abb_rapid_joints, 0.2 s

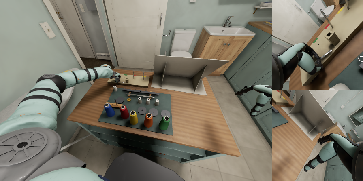R joints 101 95 -92 123 -121 60 -146, 488 -291 233, 0 0 -100, 99 15 0, 81, tips 13 -10 103, 18 89 104, 3 90 105. L joints 63 67 -72 72 76 -42 49, 624 407 31, 1 0 -100, -100 -9 -1, 0, tips 14 -31 90, 16 -45 91, 5 -38 54. Torso joints 236. Base. Camera 142 31 559, 61 27 -74, 36 -93 -5
T_ROB_R: MoveAbsJ [101.3,95.0,-91.6,122.9,-120.8,60.2,-146.2], vmax, fine, tool0;
T_ROB_R: g_MoveTo 80.6;
T_ROB_R: Set_thumb [12.7,-10.4,103.3];
T_ROB_R: Set_index [17.8,89.0,104.3];
T_ROB_R: Set_middle [3.4,89.6,105.3];
T_ROB_L: MoveAbsJ [63.2,67.2,-71.8,72.4,75.8,-42.5,49.5], vmax, fine, tool0;
T_ROB_L: g_MoveTo 0.0;
T_ROB_L: Set_thumb [14.5,-30.7,89.8];
T_ROB_L: Set_index [15.8,-44.6,91.2];
T_ROB_L: Set_middle [5.5,-37.6,54.4];
Set_torso [236.0];
Set_base [0.0,0.0,0.0];

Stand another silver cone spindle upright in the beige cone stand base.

T_ROB_R: Set_thumb [12.6,-10.3,103.3];
T_ROB_L: MoveAbsJ [63.8,68.1,-71.5,73.4,76.7,-43.6,49.6], vmax, fine, tool0;
T_ROB_L: g_MoveTo 0.2;
T_ROB_L: Set_thumb [14.7,-32.4,88.6];
T_ROB_L: Set_index [15.8,-42.6,89.5];
T_ROB_L: Set_middle [5.5,-37.7,54.2];
Set_base [0.1,0.0,0.0];
